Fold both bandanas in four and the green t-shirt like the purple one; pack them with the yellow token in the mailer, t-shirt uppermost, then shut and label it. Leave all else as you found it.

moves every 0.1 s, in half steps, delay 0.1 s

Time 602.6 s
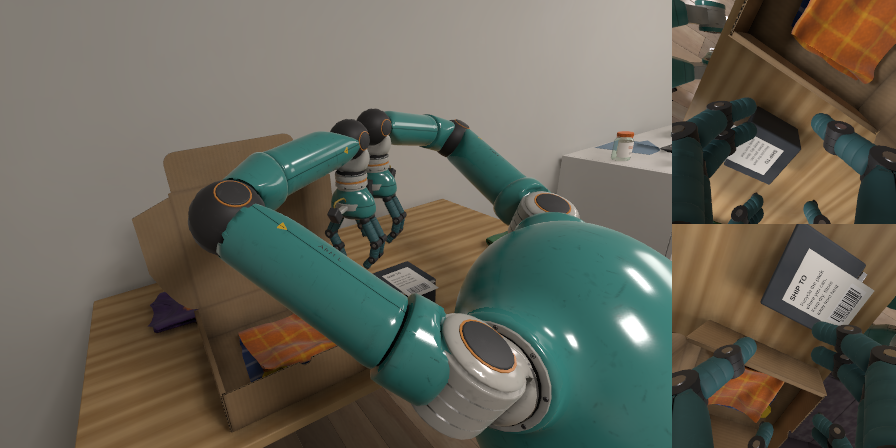C523 R513593451500600500587500450045t500468646i512531647m488531646e567554499 L499593425499600500413499550045t500532645i512469647m488469647e460543363

R537498541500484500500 L550498527501484502500
R530498534500486500500e545504511 L541500521502488499500
R522500522499490498500 L528500514502490499500
R511500512499494498500 L516500507
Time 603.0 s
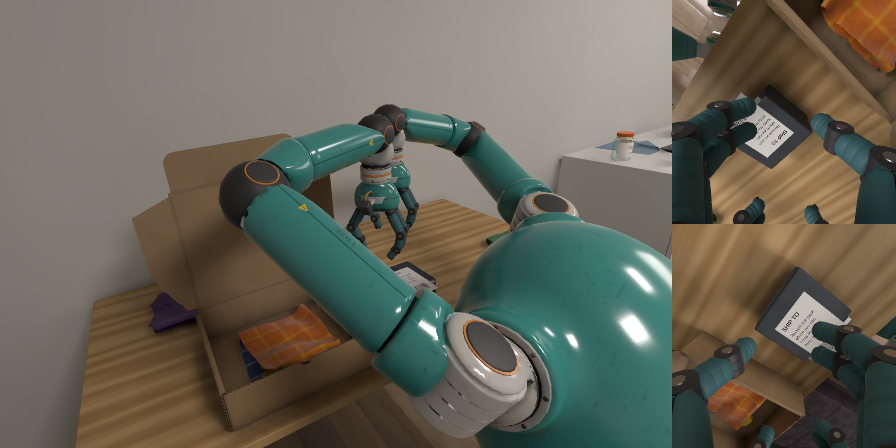C523 R521593460500600500592500462045t500468646i512531647m488531646e578557502 L510593431499600500408499539045t500532645i512469647m488469647e467540371

R505500504 L506502503500498500500
R501500502
L500500500
hold
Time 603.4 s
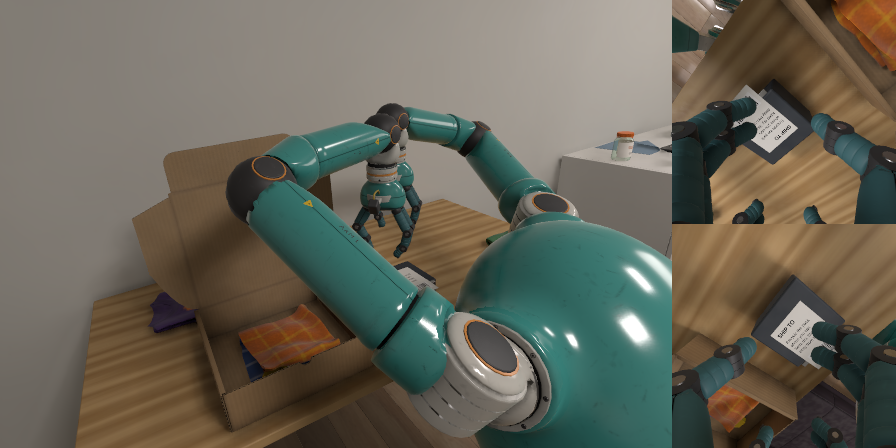C523 R523593462501600500593499464045t500468646i512531647m488531646e581557503 L512593432499600501407499536045t500532645i512469647m488469647e468540373

B500500499
B500499495
B500498486
B500497476
B500495465
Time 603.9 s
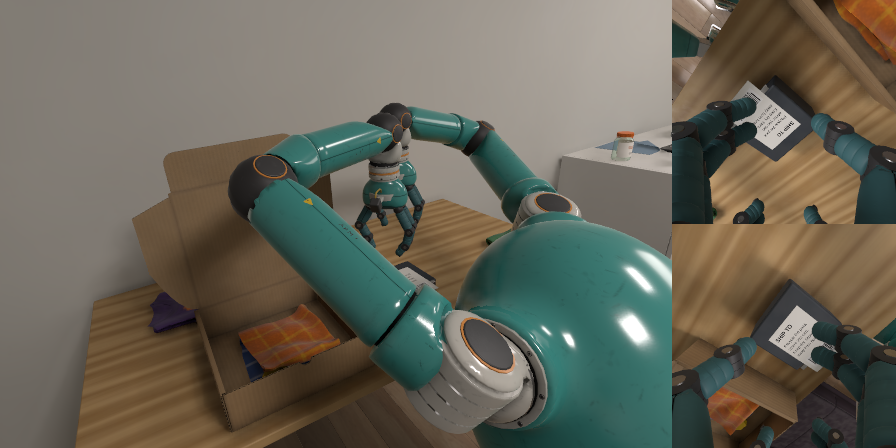C523 R526593464501600500592499462045t500468646i512531647m488531646e583557503 L514593434499600501408499539045t500532645i512469647m488469647e468540375

B501494456
B501493448
B501492441
B500491434
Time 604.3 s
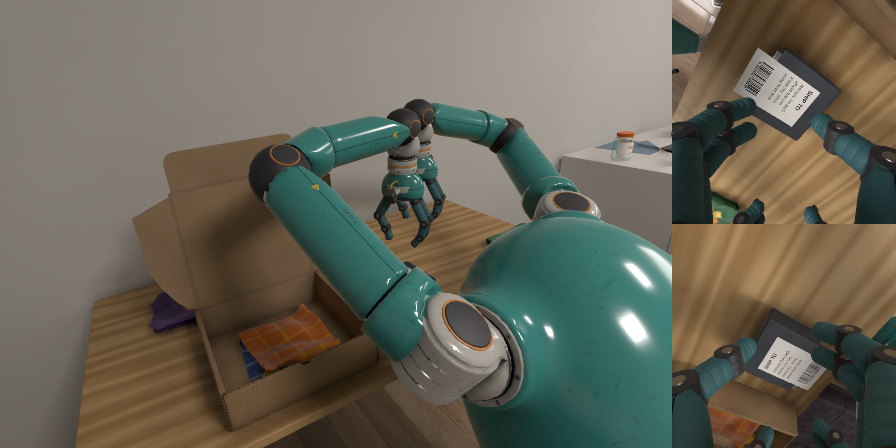C523 R541593472501600500586499449045t500468646i512531647m488531646e602557503 L526593445499600501414499551045t500532645i512469647m488469647e472540391

B500490428
B500489423
B500489421
B500489420
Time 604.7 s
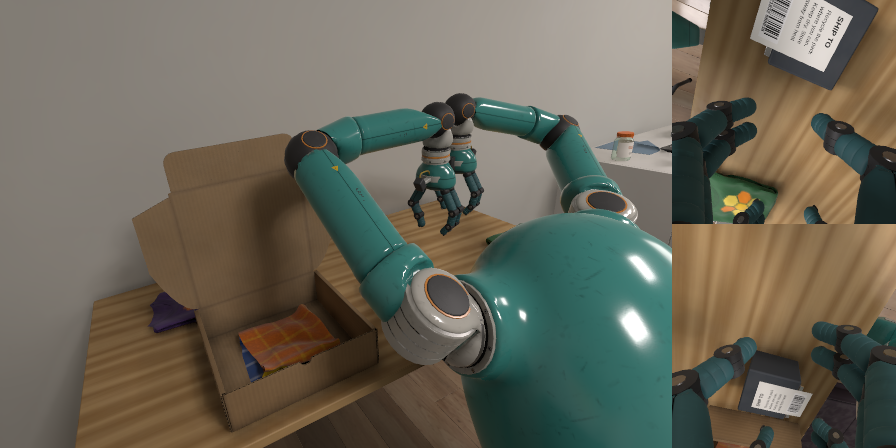C523 R568593481500600500573499432045t500468646i512531647m488531646e633557498 L547593458499600501427499569045t500532645i512469647m488469647e482540416

B501489419
B501489420
B500489423
B500490427
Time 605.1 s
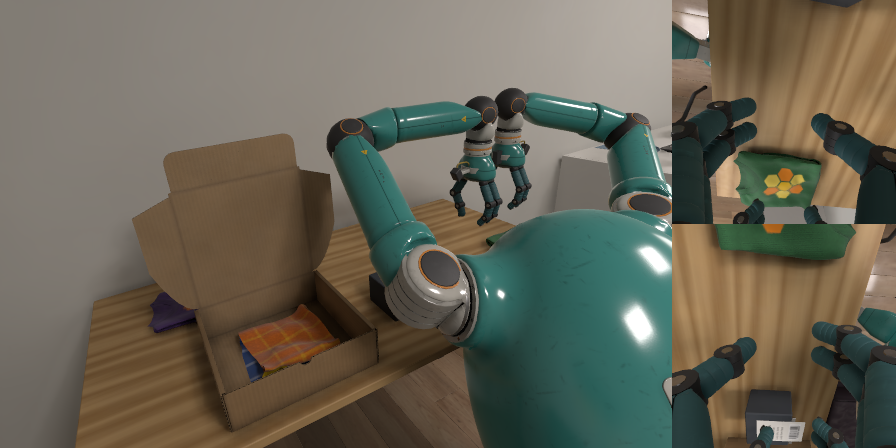C523 R598593484500600499554499416045t500468646i512531647m488531646e666557485 L573593466500600501446499584045t500532645i512469647m488469647e499540441

B500490432
B501491437
B501492444
B500494452
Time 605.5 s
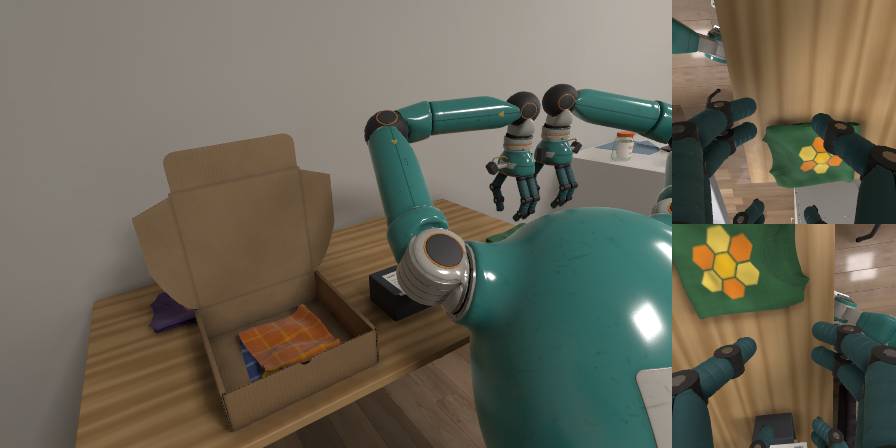C523 R624593480500600499537499407045t500468646i512531647m488531646e691557468 L595593468500600501464499593045t500532645i512469647m488469647e519540459

B500495462
B500496471
B500497481
B500499491
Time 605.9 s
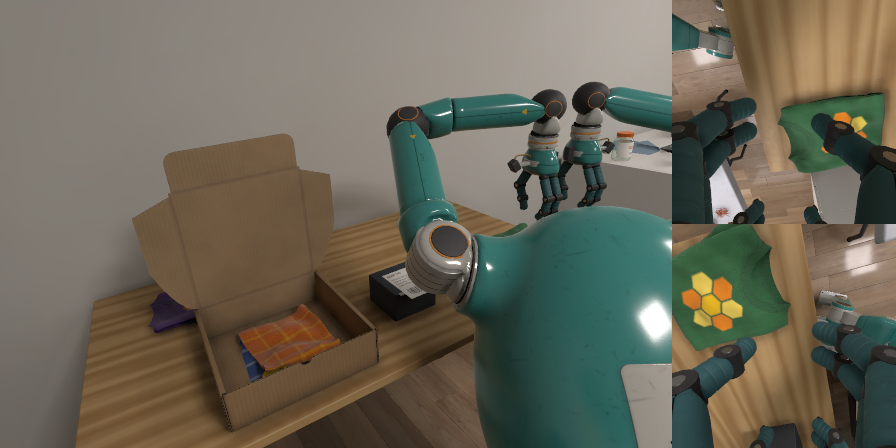C523 R637593476500600499527499404045t500468646i512531647m488531646e703557455 L607593467500600501474499597045t500532645i512469647m488469647e532540467

hold
hold
hold
hold
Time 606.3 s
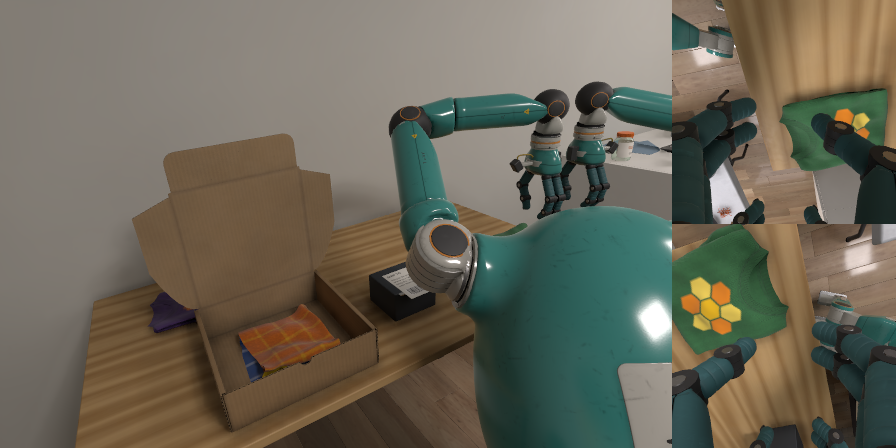C523 R638593476500600499526499403045t500468646i512531647m488531646e705557453 L607593467500600501475499597045t500532645i512469647m488469647e534540468

R500500504t500501500i500499500m500499500 L500500504t500499500i500501500m500501500
R499500510t500504500i500497500m500498500 L500500509t500497500i500503500m500502500
R498502517500498500500t500501500i500499500m500499500 L500502516500498500500t500500501i500501500m500501500
R499502523 L499502523500496500500t500501500
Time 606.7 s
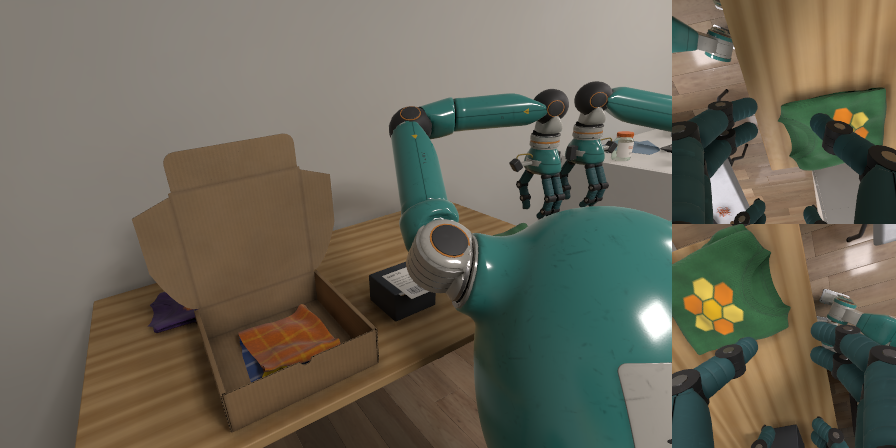C523 R638593478500600499526499403042t500470646i512530647m488530646e705557454 L608593468500600501475499597043t500530645i512471647m488470647e534540468

R498504533500496500500 L500504532500496500500t500501500i500499500
R497506543500496500500 L501506538500496500500
R496508550500496500500 L500510546500496500500
R496510555502494499500 L500510550500494500500
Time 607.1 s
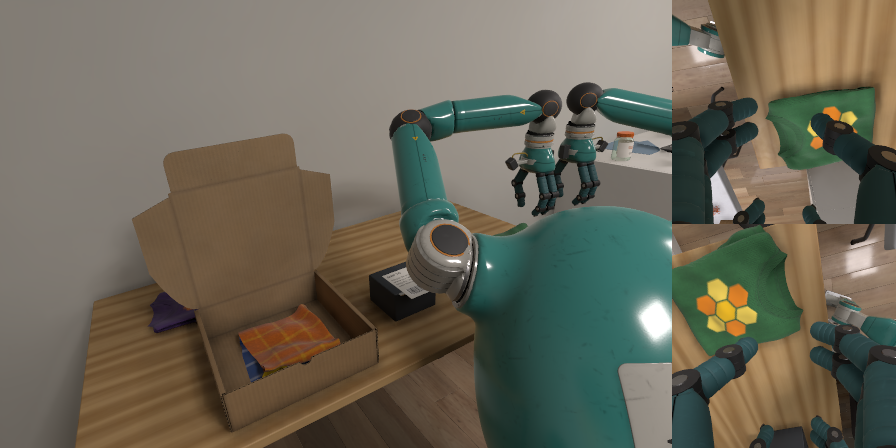C523 R637594485500600499528499404043t500469646i512530647m488530646e702559457 L608594476500600501472499596044t500531646i512470647m488470647e534542470

R494512556503494501500 L499512551500494500500
R493512554501494502500e480504518 L499514548500494500500
R495514553500494500500 L499516548500494500500
R495516553502496499500 L498516549500494500500
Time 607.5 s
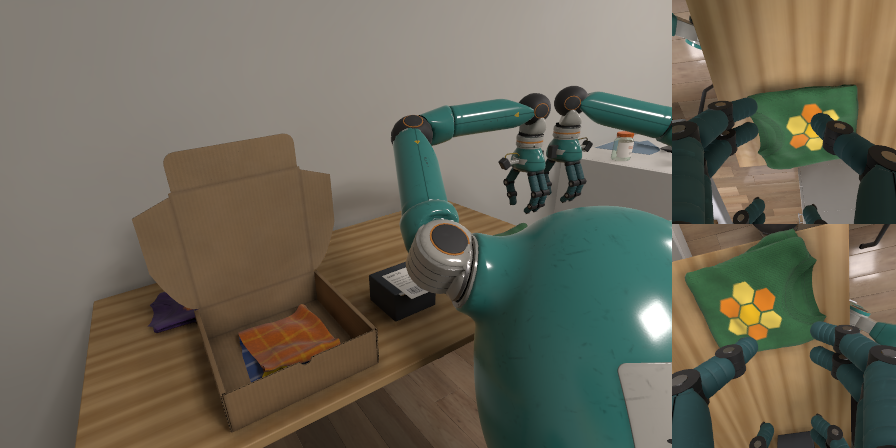C523 R636597497500600499533499406043t500469646i512530647m488530646e698561461 L608597486500600500467500595044t500531646i512470647m488470647e535545471

R495518553502496499500 L497518548500494500500
R494518551503494501500 L498518545500494500500
R494518551501494502500 L498520547500494500500
R494520551500494500500 L497520548500494500500
